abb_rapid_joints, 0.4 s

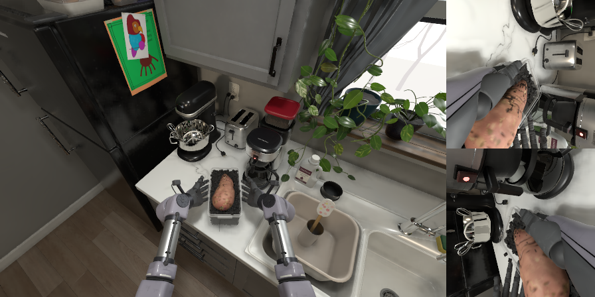R joints 32 -7 61 47 -48 74, 700 -44 1096, 35 93 4, 61 -20 -77, 30, tips 56 104 74, 30 143 97, 5 155 100, -20 148 93, -45 125 82. L joints 32 -8 60 45 -47 74, 701 28 1097, 36 -93 4, -61 -20 77, 31, tips 56 -104 75, 30 -143 97, 5 -156 99, -21 -148 93, -45 -125 81. Torso joints 758. Base. Head 0 46. Camera 240 0 1792, 69 0 -72, 0 -100 0
T_ROB_R: MoveAbsJ [31.6,-6.6,60.8,46.5,-48.2,73.9], vmax, fine, tool0;
T_ROB_R: g_MoveTo 30.3;
T_ROB_R: Set_thumb [55.6,103.7,74.1];
T_ROB_R: Set_index [30.3,143.3,97.0];
T_ROB_R: Set_middle [5.0,154.9,100.3];
T_ROB_R: Set_ring [-20.5,147.8,93.4];
T_ROB_R: Set_little [-44.9,124.7,81.9];
T_ROB_L: MoveAbsJ [31.9,-8.4,60.2,44.7,-47.2,74.5], vmax, fine, tool0;
T_ROB_L: g_MoveTo 30.6;
T_ROB_L: Set_thumb [55.5,-103.9,74.6];
T_ROB_L: Set_index [30.3,-143.2,97.3];
T_ROB_L: Set_middle [5.0,-155.8,99.2];
T_ROB_L: Set_ring [-20.5,-148.2,92.7];
T_ROB_L: Set_little [-45.1,-125.3,80.8];
Set_torso [758.1];
Set_base [0.0,0.0,0.0];
Set_head [0.1,46.0];

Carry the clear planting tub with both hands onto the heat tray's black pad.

T_ROB_R: MoveAbsJ [31.6,-8.3,68.2,47.8,-52.6,80.1], vmax, fine, tool0;
T_ROB_R: g_MoveTo 15.2;
T_ROB_R: Set_thumb [56.2,103.5,74.1];
T_ROB_R: Set_index [29.9,143.1,97.3];
T_ROB_R: Set_middle [5.0,144.5,110.7];
T_ROB_R: Set_ring [-18.5,129.3,111.5];
T_ROB_R: Set_little [-40.9,108.2,97.4];
T_ROB_L: MoveAbsJ [31.7,-10.2,67.8,45.6,-51.7,80.6], vmax, fine, tool0;
T_ROB_L: g_MoveTo 15.8;
T_ROB_L: Set_thumb [56.2,-103.9,74.5];
T_ROB_L: Set_index [29.9,-143.1,97.1];
T_ROB_L: Set_middle [5.0,-146.3,109.5];
T_ROB_L: Set_ring [-18.6,-130.4,110.5];
T_ROB_L: Set_little [-41.2,-109.4,96.4];
Set_torso [759.9];
Set_base [-0.3,0.0,0.0];
